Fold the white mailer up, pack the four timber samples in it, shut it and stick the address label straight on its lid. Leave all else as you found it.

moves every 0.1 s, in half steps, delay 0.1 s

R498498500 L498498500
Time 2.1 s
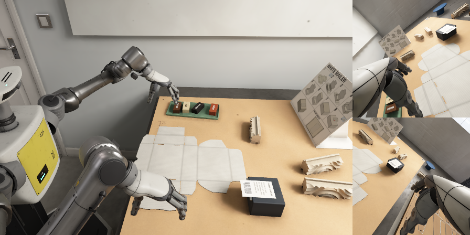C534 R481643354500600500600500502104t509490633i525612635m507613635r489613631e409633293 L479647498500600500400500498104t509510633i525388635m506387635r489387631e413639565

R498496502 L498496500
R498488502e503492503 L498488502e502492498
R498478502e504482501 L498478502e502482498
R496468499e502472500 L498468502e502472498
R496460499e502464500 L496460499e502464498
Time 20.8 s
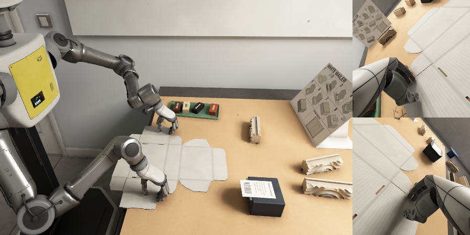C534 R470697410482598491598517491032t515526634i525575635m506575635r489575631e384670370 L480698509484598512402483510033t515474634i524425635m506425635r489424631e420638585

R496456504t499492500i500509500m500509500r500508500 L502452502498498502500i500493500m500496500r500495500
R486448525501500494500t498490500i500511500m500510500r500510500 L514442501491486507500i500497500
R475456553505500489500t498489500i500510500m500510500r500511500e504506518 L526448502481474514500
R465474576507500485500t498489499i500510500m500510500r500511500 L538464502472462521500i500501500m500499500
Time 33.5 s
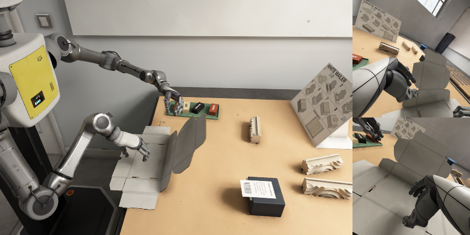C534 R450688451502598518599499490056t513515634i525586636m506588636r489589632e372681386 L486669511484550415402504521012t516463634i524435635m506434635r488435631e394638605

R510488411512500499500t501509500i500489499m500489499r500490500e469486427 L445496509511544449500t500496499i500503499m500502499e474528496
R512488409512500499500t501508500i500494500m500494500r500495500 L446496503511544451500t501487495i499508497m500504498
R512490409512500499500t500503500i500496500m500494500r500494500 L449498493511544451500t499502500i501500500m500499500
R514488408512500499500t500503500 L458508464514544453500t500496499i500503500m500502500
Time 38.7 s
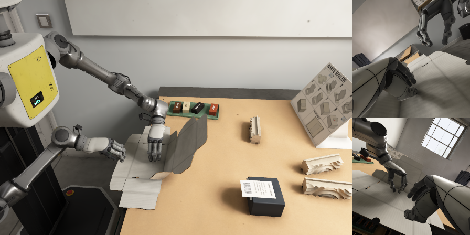C534 R428685452553585507585449487032t515526634i525575635m506575635r489576632e326684389 L467697460496593463501537593010t516462634i525436636m506436635r488435631e415659567

R463558554484500475500e469498515
R488568525493498489500e493498495 Lt497519502
R501566506e507498487 Lt497520503
R504552500
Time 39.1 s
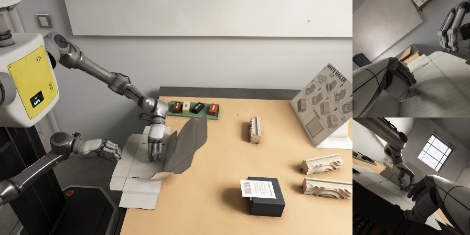C534 R424698459562578500578438491032t515526634i525575635m506575635r489576632e323683390 L467697460496593463501537593010t516462634i525436636m506436635r488435631e415658567

R502530500
hold
hold
Lt497519503
hold
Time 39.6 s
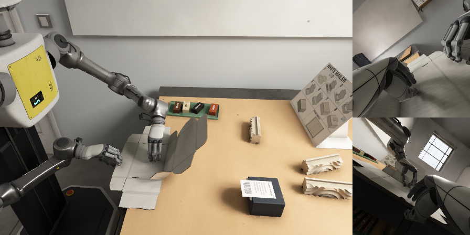C534 R425702459562579501578438492032t515526634i525575635m506575635r489576632e323683389 L467697460496593463501537593011t516462634i525436636m506436635r488435631e415659567

hold
R498500502
hold
hold
R500500500
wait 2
R514498499
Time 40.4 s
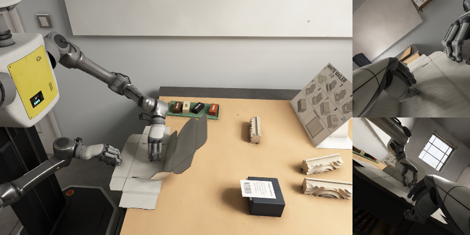C534 R425702459562579501578438492032t515526634i525575635m506575635r489576632e323683389 L467697460496593463501537593010t516462634i525436636m506436635r488435631e415659567

R528498497 Lt497518503
R538498496
R540496494
R528486495500500502500
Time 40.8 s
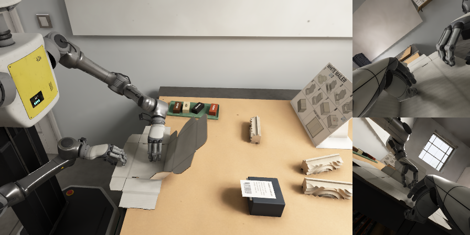C534 R432701458562579501578438492032t515526634i525575635m506575635r489576632e328685390 L467697460496593463501537593010t517462634i525436636m506436635r488435631e415658567

R514474499500500504500
R508464499501500508500e509504511
R510460499501502510500e514506517
R516456497501502512500t501505499
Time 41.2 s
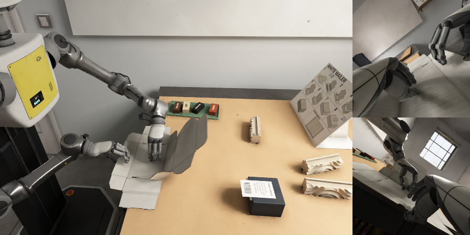C534 R434696458558582501581443491037t514522635i525575635m506575635r489576632e330685393 L467697460496593463501537593010t516462634i525436636m506436635r488435631e415659567

R522454496501500510500t501507499 Lt497519502
R528456497t501508499
R534460497500500502500t501508499
R540468494500500500500t502510499
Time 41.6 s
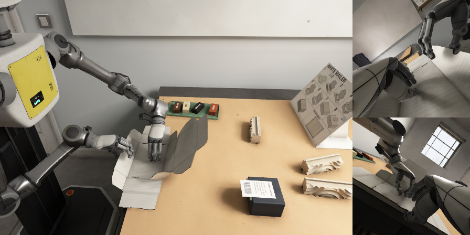C534 R439687457554584502584447491038t514521635i525575635m506575635r489576632e336687397 L467697460496593463501537593010t517462633i525436636m506436635r488435631e415659567

R544476494500500496500t502511498
R544486494499500494500t502512498e542500498
R544492494499500494500t502513498e540500494
R532498495t502513498e528500497
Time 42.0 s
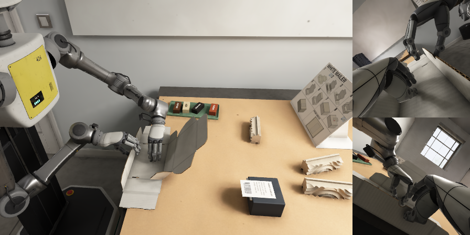C534 R449684456556583501583444491035t514523634i525575635m506575635r489576632e344687398 L467697460496593463501537593011t516463633i525436636m506436635r488435631e415659567

Rt502513498e514500499 Lt497518504
R498500500
R484498501
R468502501500502500500t501506499 Lt497518503
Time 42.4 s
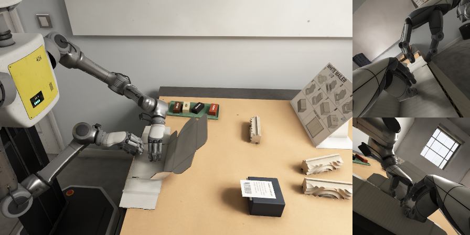C534 R449684457556583501582444491028t515531634i525575635m506575635r489576632e344687398 L467697460496593463501537593010t516462634i525436636m506436635r488435631e415659567

R454508502500502504500t501504499
R450516505500500504500t500502499
R452520504503500506500t500499500e461496494
R453512494509508507500t499497501e456496504 Lt497519502
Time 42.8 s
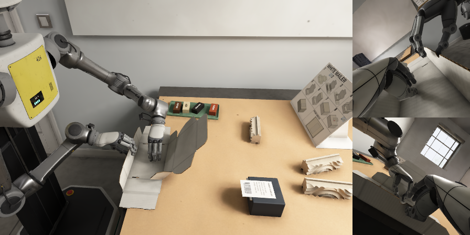C534 R439686457554584502584446490025t516534633i525575635m506575635r489576632e336687398 L467697460496593463501537593010t516462634i525436636m506436635r488435631e415659567

R454494484515518509500t499496501e450498523
R472470475521526510500t499495501e466500543
R493456472521528510500t499495500e500504542
R502466482513518507500t499496500e517504527
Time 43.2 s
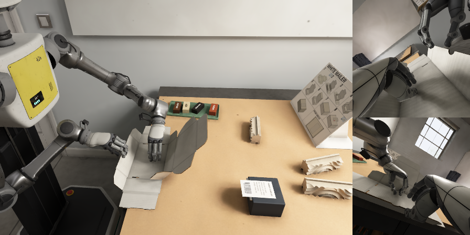C534 R433681453549587505584455470030t515528634i525575635m506575635r489576632e330687404 L467697460496593463501537593010t516462634i525436636m506436635r488435631e415659567

hold
hold
R498500498500500500500
Ri500501500
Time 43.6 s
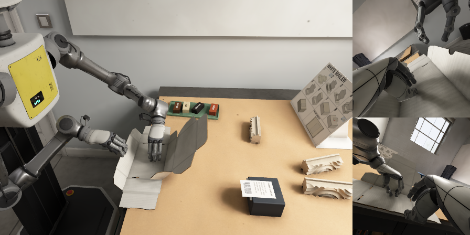C534 R433680452548588506584456467033t515526634i525575635m506575635r489576632e331687405 L467697460496593463501537593010t516462634i525436636m506436635r488435631e415659567

Rt499493502i500511501m500504501
Rt495472501i501534496m500518499r500512500
Rt493454494i500549488m500547491r500532496
Rt493447481i499549480m500558480r500550487
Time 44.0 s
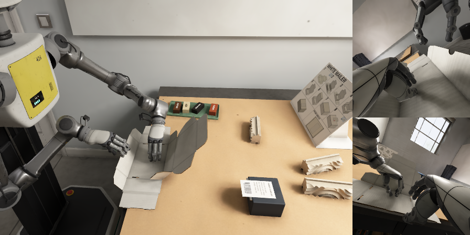C534 R433680452548588506584456467088t510499635i526608631m507597634r489590631e331687405 L467697460496593463501537593010t516462634i525436636m506436635r488435631e415659567

Rm500541482r500551479
Rt498481487i499517487r500532483
Rm500508493
Rt500497496r500506495
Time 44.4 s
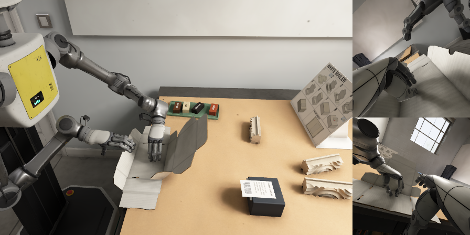C534 R433680452548588506584456467104t506462617i525641612m507639615r489640611e331687405 L467697460496593463501537593010t516462634i525436636m506436635r488435631e415659567

hold
hold
R507500487510498499500t500502501i500497504m500497504r500496504e511500471
R516504474520496498500t501506504i500494507m500493507r500492508e509496447
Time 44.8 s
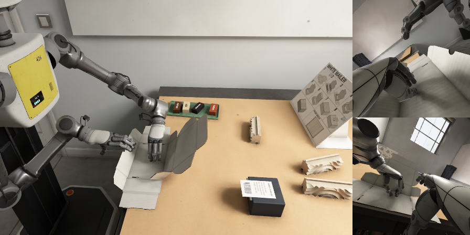C534 R434680452548587508584457466104t506461615i524641612m507642613r489642609e332687403 L467697460496593463501537593010t517462634i525436636m506436635r488435631e415659567

R519506468526496498500t501508507i500491509m500490509r500489510e501492444
R517506468526496498500t500505504i500494505m500494505r500494505
R515506470524496496500t500503504i500494505m500495504r500495504
R517506470524496496500t500504504i500497502m500499501
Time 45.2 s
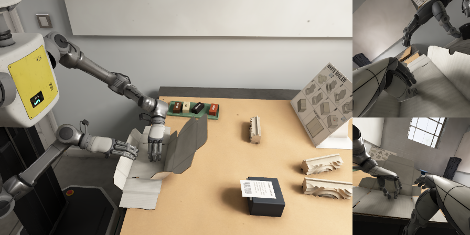C534 R438681446549583525584462462104t506469621i524633621m507633622r489632619e330685392 L467697460496593463501537593010t516462634i525436636m506436635r488435631e415658567

R517506472522496496500t499508504i500496502m500498500
R520506474518496498500t500499500i500499501m500499501 Lt497518503
R522508478510498499500t500502501m500499500
R526506481t498511505i500493503m500496501
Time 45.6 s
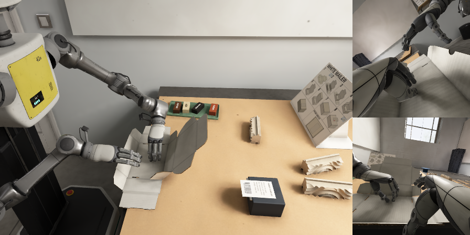C534 R442683441549579537585466459104t507472624i524630623m507631623r489631620e330683384 L467697460496593463501537593011t516462634i525436636m506436635r488435631e415658567

R531504485t500498499i501499501m500499501e529500483
R537502485500500502500t499501501i500498501
R541502486500500504500t498505503i500497502m500499501r500495504
R539498488500500504500t499505502i500498501m500500499
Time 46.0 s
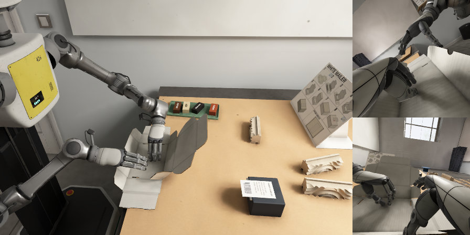C534 R450683438548579537585468459104t507474626i525626625m507629624r489629621e337683381 L467697460496593463501537593011t516462634i525436636m506436635r488435631e415659567

R526498494500500502500t499503501m500499500r500495503
Rt499494497i500505498m500501501r500503497
Rt499494496m500501501
Rt499495496
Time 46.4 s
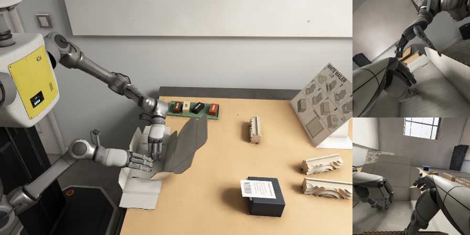C534 R453683437547580538586469459104t507472625i525629624m507630624r489629621e341683381 L467697460496593463501537593010t516462634i525436636m506436635r488435631e415659567

R504500498t500497497
R519504492506502499500t500501500 Lt497517503
R539508486510502499500
R550512481512502497500t500502501e525498492
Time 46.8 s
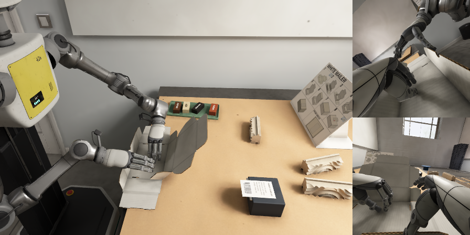C534 R457684436547579540586471457104t506468621i525629624m507630624r489630620e343683381 L467697460497593463501537593010t516462634i525436636m506436635r488435631e415659567

R554512481514504497500t500501501e527496491
R543514486513504507500t500501500e535496491
R531514491509500515500t500501500
R514510501505490514500t500501501
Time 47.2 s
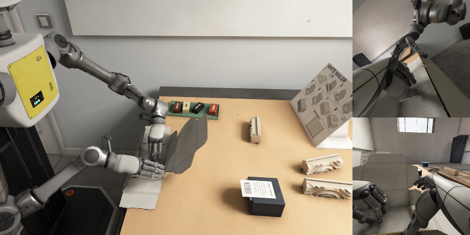C534 R466687433544577546586479454104t506465620i525629624m507630624r489630620e350682378 L467697460496593463501537593010t517462634i525436636m506436635r488435631e415659567

R501502510501480506500t500501501 Lt497518503
R496498516500480502500
R494498519500484502500
R491500515501492506500t500505503i500497501m500498500r500498502
